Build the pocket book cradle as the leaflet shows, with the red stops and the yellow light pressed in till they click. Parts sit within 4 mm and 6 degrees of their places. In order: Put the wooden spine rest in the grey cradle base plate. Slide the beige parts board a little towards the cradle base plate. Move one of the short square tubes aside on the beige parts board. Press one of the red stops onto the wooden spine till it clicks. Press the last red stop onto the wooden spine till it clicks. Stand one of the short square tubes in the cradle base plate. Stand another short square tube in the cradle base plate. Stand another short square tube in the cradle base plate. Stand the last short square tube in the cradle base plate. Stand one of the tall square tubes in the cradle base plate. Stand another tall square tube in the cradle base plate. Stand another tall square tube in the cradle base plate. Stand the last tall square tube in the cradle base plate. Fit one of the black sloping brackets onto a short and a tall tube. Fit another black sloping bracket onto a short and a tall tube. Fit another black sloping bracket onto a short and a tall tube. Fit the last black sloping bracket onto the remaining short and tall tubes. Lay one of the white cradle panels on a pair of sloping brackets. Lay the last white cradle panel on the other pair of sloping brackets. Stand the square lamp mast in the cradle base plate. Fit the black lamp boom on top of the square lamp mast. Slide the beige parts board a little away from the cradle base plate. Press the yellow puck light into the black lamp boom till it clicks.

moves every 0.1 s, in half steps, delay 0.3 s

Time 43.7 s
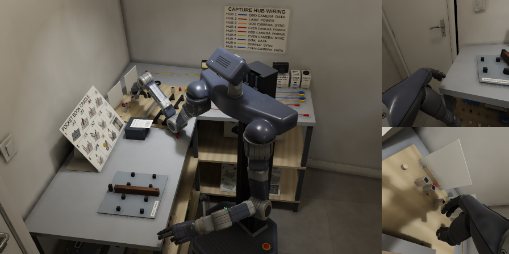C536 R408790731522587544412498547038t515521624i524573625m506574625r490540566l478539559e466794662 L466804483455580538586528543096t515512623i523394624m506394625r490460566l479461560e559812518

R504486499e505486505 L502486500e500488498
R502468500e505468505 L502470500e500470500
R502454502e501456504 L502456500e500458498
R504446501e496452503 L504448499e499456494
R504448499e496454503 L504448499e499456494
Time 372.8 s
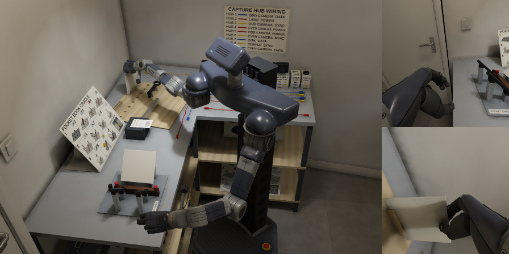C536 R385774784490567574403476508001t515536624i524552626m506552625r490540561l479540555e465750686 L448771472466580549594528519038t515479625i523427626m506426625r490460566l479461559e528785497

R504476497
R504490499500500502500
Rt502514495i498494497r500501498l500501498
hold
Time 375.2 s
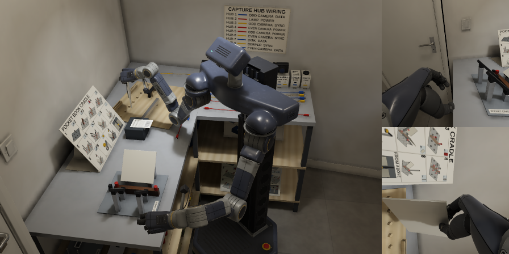C536 R395747701472560575404489474000t515537624i523551625m506553625r490543556l478542551e469784664 L448771472466580549594528519038t515479625i523427626m506426625r490460566l479461559e528785497

R514476393506464491500e476476513
R512478394506464489500e472470516
R512478394506464489500e463464511
R512476394506464489500e454462505
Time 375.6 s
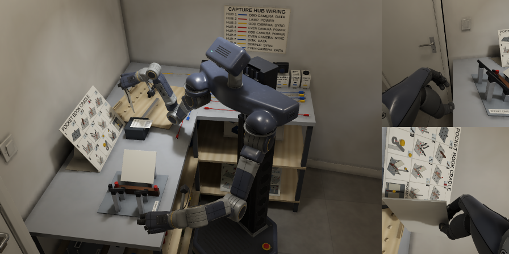C536 R397743678458559569413496451000t515537624i523551625m506553625r490543556l478542551e466782664 L448771472466580549594528519038t515479625i523427626m506426625r490460566l479461559e528785497

R514476393506464491500e458454514
R514476395506464491500e467440531
R513478398504466491500e473428538
R511484429503476493500e481444528
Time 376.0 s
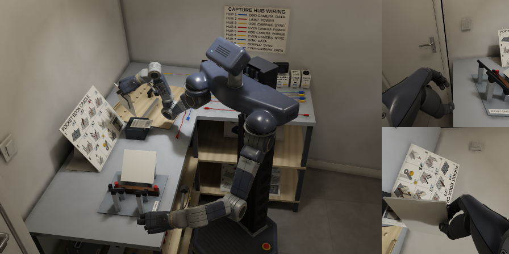C536 R398738655446559560429505430000t515537624i523552625m506553625r490543556l478542551e459775666 L448771472466580549594528519038t515479625i523427626m506426625r490460566l479461559e528785497

R506492468501488496500e492474512
hold
hold
hold
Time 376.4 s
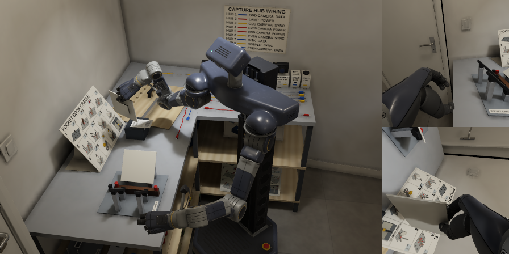C536 R400735636438560550445512417000t515537624i523552625m506552625r490543556l478542551e454762673 L448771472466580549594528519038t515479625i523427626m506426625r490460566l479461559e528785497

hold
R506490456502488498500e486462511
R511484410505476495500t502515495i499494498e471422520
R514482393507474493500e464402515
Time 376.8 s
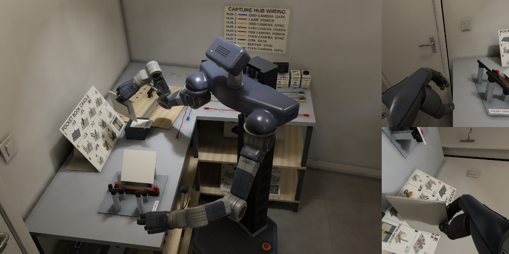C536 R400735636438561549446512417000t515537624i523552625m506552625r490543556l478542551e454761673 L448771472466580549594528519038t515479625i523427626m506426625r490460566l479461559e528785497

R512484394505478493500e462400501
R512486394503480495500e450418473
R512490392503482495500e441432450
R509490390503486495500e447424445 Le500498498
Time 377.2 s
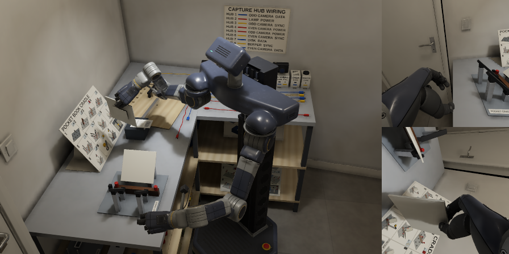C536 R401732618434562542459517410000t516537624i524553626m506552625r490543556l478542551e449748676 L448771472466580549594528519038t515479625i523427626m506426625r490460566l479461559e528785497

R510492392504488497500e451428436
R512496394504490497500e451446424
R512500394504492497500
R514506393504494499500
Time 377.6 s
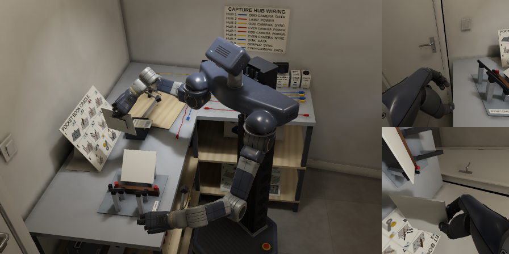C536 R402730594431563536471521407000t516537624i524553626m506552625r490543556l478542551e437730668 L448771472466580549594528519038t515479625i523427626m506426625r490460566l479461559e528785497

R516516395506494499500
R519524399509494496500
R521532400511494494500e483484399
R524542404513494493500e491488400
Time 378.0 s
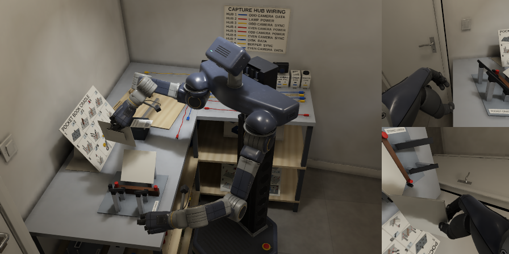C536 R403731574431563535476524406000t516537624i524553626m506552625r490543556l478542551e427720649 L448771472466580549594528519038t515479625i523427626m506426625r490460566l479461559e528785497

R525550410513494493500
R528556415515494493500t500514495i498492497m500496498
R529562419517494493500
R529566421517494493500
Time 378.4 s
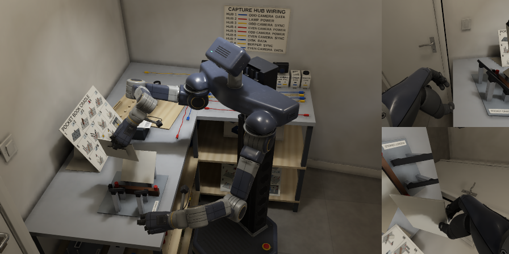C536 R408740549432563538481535408000t516537624i524553626m506552625r490543555l478542551e423716626 L448771472466580549594528519038t515479625i523427626m506426625r490460566l479461559e528785497

R530566423517494493500
R529564427517494493500e526522413
R524562434515496493500e528520425
R516556454e522522447
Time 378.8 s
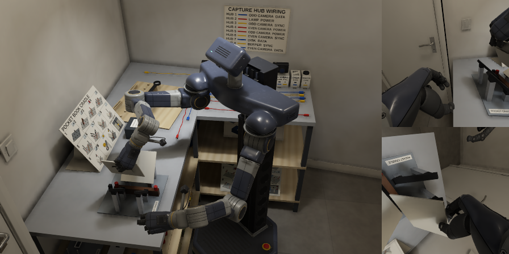C536 R413752533434562543486546412000t516537624i524553626m506552625r490543556l478542551e424719605 L448771472466580549594528519038t515479625i523427626m506426625r490460566l479461559e528785497

R505548475502498498500e512522475
R500528492
R500508500
hold
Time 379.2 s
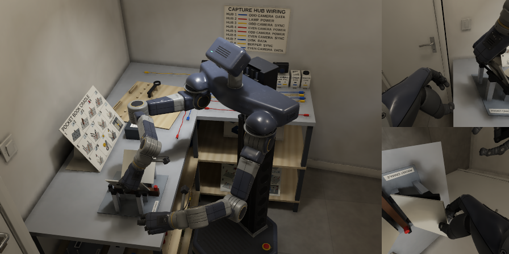C536 R417768518436560548491556418000t516537624i524552626m506553625r490543556l478542551e429724589 L448771471466580549594528520038t515479625i523427626m506426625r490460566l479461559e528785497

hold
hold
hold
R501498504
R499498506
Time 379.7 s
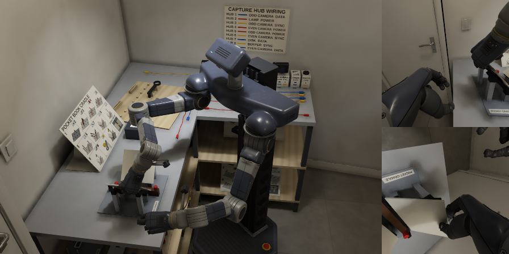C536 R417770517436561547492556417000t515537624i524552626m506553625r490543556l478542551e430726588 L448771472466580549594528519038t515479625i523427626m506426625r490460566l479461559e528785497

hold
hold
hold
R502500500502500500500
R502500500504500501500
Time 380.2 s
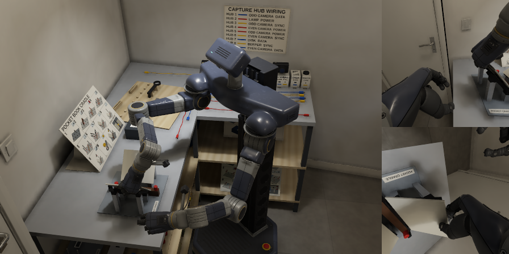C536 R417770518436561547492556417000t515537624i524552626m506553625r490543556l478542551e429726588 L448771471466580549594528520038t515479625i523427626m506426625r490460566l479461559e528785497

R500502500504500501500
R500502500504498499500
R502502500504498499500
R502502500504500501500
R500504500504500501500
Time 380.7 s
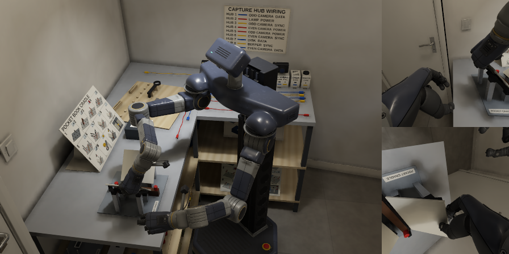C536 R417771517436560549491558419000t515537624i524552626m506553625r490543556l478542551e430726587 L448771471466580549594528520038t515479625i523427626m506426625r490460566l479461559e528785497

R500504498504500499500
R502504498504500499500
R502506498
R502506500502498500500
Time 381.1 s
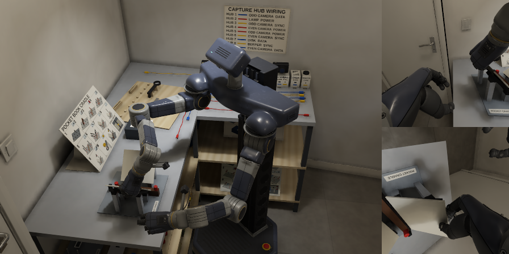C536 R417772517436558550492560421000t515537624i524552626m506553625r490543556l478542551e431726586 L448771472466580549594528519038t515479625i523427626m506426625r490460566l479461559e528785497

R500504500504500499500
R500502502
R501504506502500500500
hold
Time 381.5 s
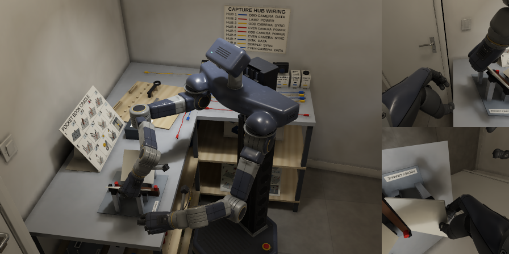C536 R417773516436557552492562422000t515537624i524552626m506553625r490543556l478542551e432727584 L448771471466580549594528520038t515479625i523427626m506426625r490460566l479461559e528785497

hold
hold
R501500504t501507498i499496499m500498499
Rt499500500i500499500m500499500
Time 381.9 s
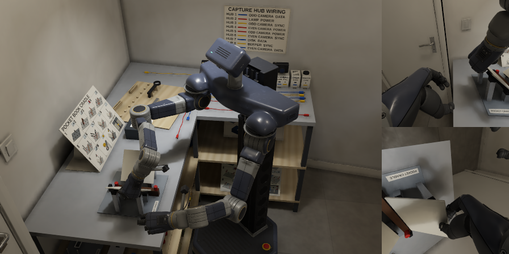C536 R417774516436556553493564423001t515537624i524552626m506553625r490543556l478542551e432727584 L448771471466580549594528520038t515479625i523427626m506426625r490460566l479461559e528785497

Rt500499500i500502500m500502500
Rt500498500i500505500m500503500
Rt500497500i501507501m500504500
Rt500493500i500510500m500507500r500499502l500499501
Rt500495500i499506499m500506500r501496503l501498505
R502498502t500498500m500505500r500499505l500499504
Rr500499504l501498504
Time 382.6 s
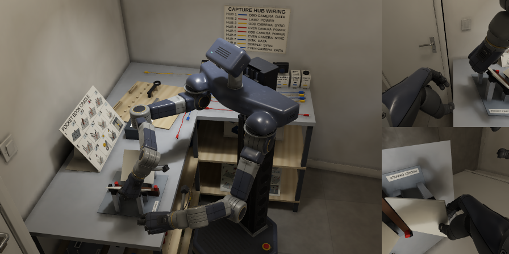C536 R417774517436556553493564423007t515534624i525557626m507556625r490543556l478542551e432727584 L448771471466580549594528520038t515479625i523427626m506426625r490460566l479461559e528785497

Rr500500506l501499504
R509492494r500499505l501499504
R523482481r500500504
R534462473t500492500i500509500m500509500
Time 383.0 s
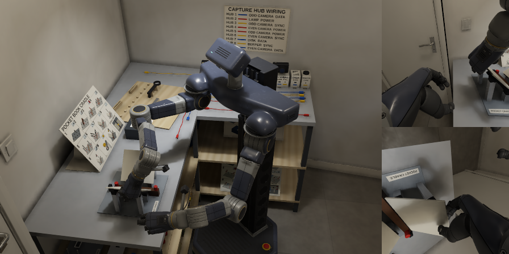C536 R417774517436556553493564423018t515530624i524563625m507563625r490541560l478540555e432727584 L448771471466580549594528519038t515479625i523427626m506426625r490460566l479461559e528785497

R533440471t500490500i500511500m500510500l500500501
R519430494498504502500i500509500e515460483
R500434533496510503500
R480452567493518505500
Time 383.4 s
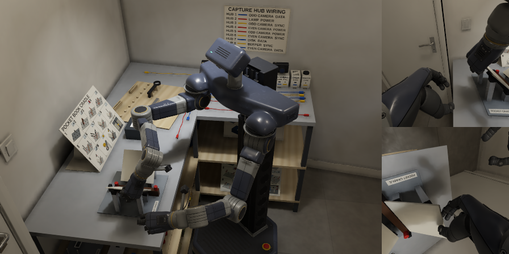C536 R421770513436556553493564423021t515529624i524564625m507565625r490540565l479539559e435726579 L448771472466580549594528519038t515479625i523427626m506426625r490460566l479461559e528785497

R469480592491526508500
R466496600492528510500e460492575
R467502602492530510500e464488578
R469502602492530510500e470496577
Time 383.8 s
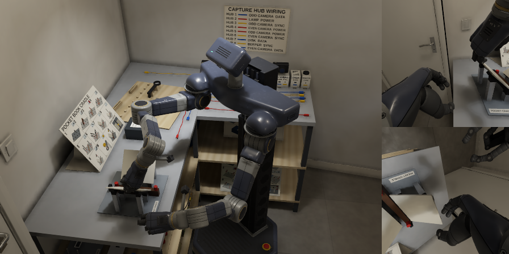C536 R422757518439556556486561422037t515521624i524573625m507573625r490540566l479539560e434719582 L449771471466580549594528520038t515479625i523427626m506426625r490460566l479461559e528785497

R469502602494530509500e474504578
R469502602491530508500e479504581
R467502602491530508500
R469502604492528510500
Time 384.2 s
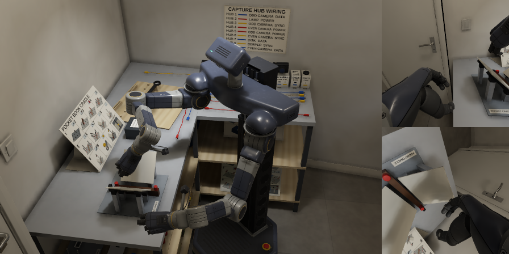C536 R415757540448556564464554424038t515521624i524573625m507573625r490540566l479539560e426717600 L448771472466580549594528520038t515479625i523427626m506426625r490460566l479461559e528785497

R473502603492528510500
R475504603492530510500e501504587
R477506604493530507500
R481506603494528509500
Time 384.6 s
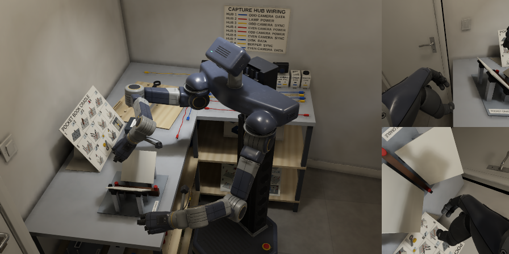C536 R408758562459558570445546430038t515521624i524573625m507573625r490540566l479539560e422719619 L448771472466580549594528519038t515479625i523427626m506426625r490460566l479461559e528785497

R483508603492528510500
R488508604492528510500
R490510606492528510500e534508589
R494512607492528510500
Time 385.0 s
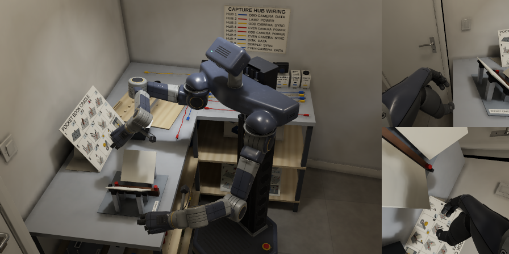C536 R404759585470560574428537441038t515521624i524573625m507573625r490540566l479539560e424721639 L448771472466580549594528519038t515479625i523427626m506426625r490460566l479461559e528785497

R498512606491528508500
R500514606491528508500
R502514606492528510500
R506516605492528510500e571516574
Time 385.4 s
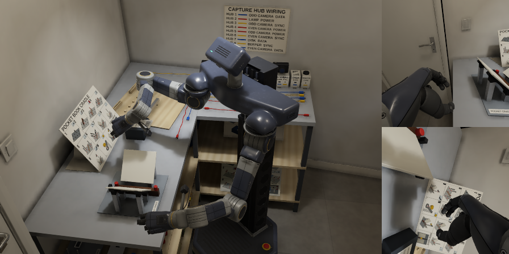C536 R402762608482563575415528456038t515521624i524573625m507573625r490540566l479539560e432724659 L448771472466580549594528519038t515479625i523427626m506426625r490460566l479461559e528785497

R510516604493528507500e575508569
R514516603493526507500
R516518603492526510500
R518518602492526510500
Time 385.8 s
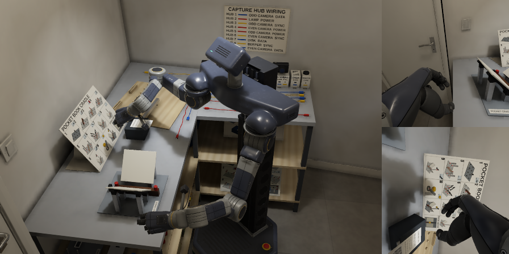C536 R403765631493568573405519474038t515521624i524573625m507573625r490540566l479539560e446728677 L448771472466580549594528519038t515479625i523427626m506426625r490460566l479461559e528785497

R518518604492526510500
R515514587493520507500e580542525
R511510555497514505500e547586501
R504504532499508504500e521640470
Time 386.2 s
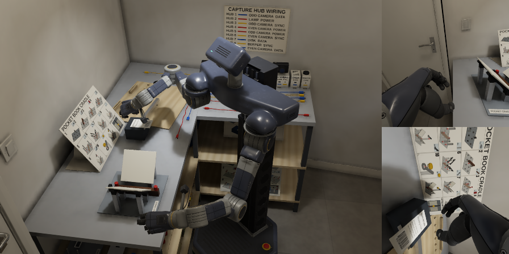C536 R406770654503572569401512492038t515521624i524573625m507573625r490540566l479539560e466733690 L448771472466580549594528519038t515479625i523427626m506426625r490460566l479461559e528785497

R506504529498508502500e514660444
R510506533498508500500e514622446
R510506533498508502500e514578459
R509506535499508504500e512562459
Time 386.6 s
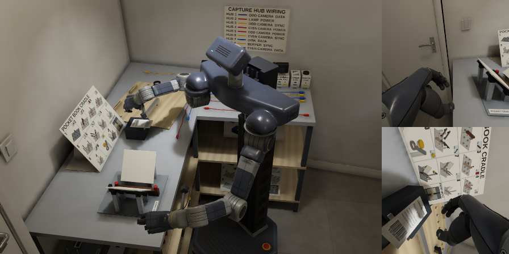C536 R408772667508575566400507503038t515521624i524573625m507573625r490540566l479539560e479751691 L448771472466580549594528519038t515479625i523427626m506426625r490460566l479461559e528785497

R511508555497514505500e516580438
R514514585495522507500e520586423
R517522601493526507500e519568429
R520524604493526507500e514546446
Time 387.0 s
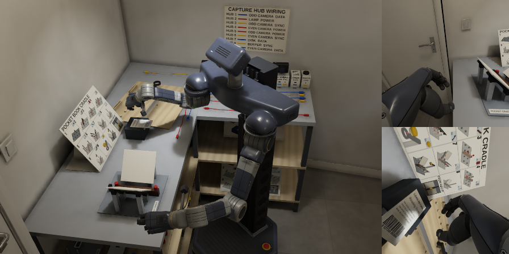C536 R410774675511577563401506510038t515521624i524573625m507573625r490540566l479539560e482773680 L448771472466580549594528519038t515479625i523427626m506426625r490460566l479461559e528785497

R516542584495520507500e516544444
R511568557497514507500e517550428
R506574533e515546422
R506564519e511536431
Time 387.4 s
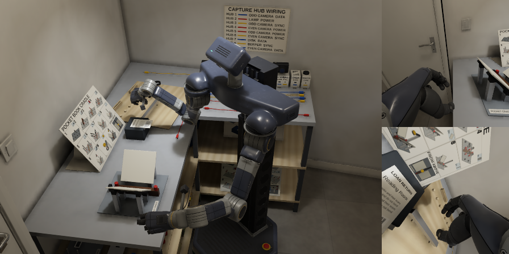C536 R414779695518581556404502527038t515521624i524573625m507573625r490540566l479539560e486787666 L448771472466580549594528519038t515479625i523427626m506426625r490460566l479461559e528785497

R504538511e506520456
R503514504
hold
hold
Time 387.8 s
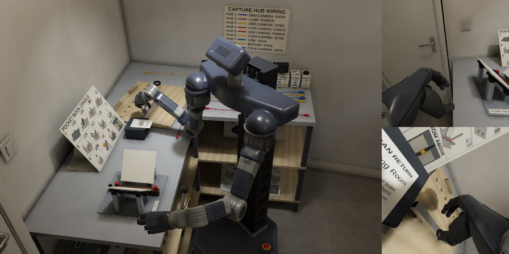C536 R416793704519582554406501533038t515521624i524573625m507573625r490540566l479539560e489797651 L448771472466580549594528519038t515479625i523427626m506426625r490460566l479461559e528785497

hold
hold
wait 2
R502498500
hold
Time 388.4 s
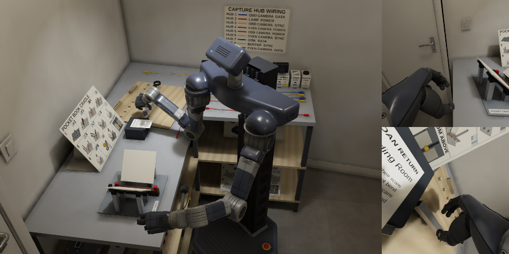C536 R416795704519582554406500533038t515521624i524573625m507573625r490540566l479539560e489798648 L448771472466580549594528519038t515479625i523427626m506426625r490460566l479461559e528785497

hold
R506514511500502500500e501504485
R508530523e501508473
R508534523e501510471
R508526519e499508476
R507522515e500506480
R507518513e501504485
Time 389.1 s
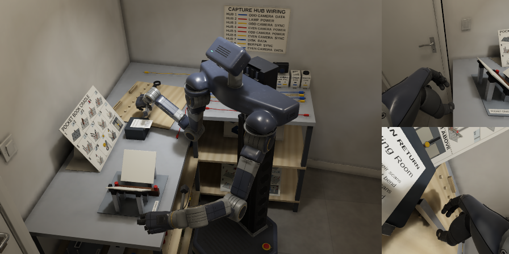C536 R417797706519582554406500534038t515521624i524573625m507573625r490540566l479539560e489798646 L448771472466580549594528519038t515479625i523427626m506426625r490460566l479461559e528785497

R506512509e500502492
hold
R502498500
Rt500505500i500496500m500496500
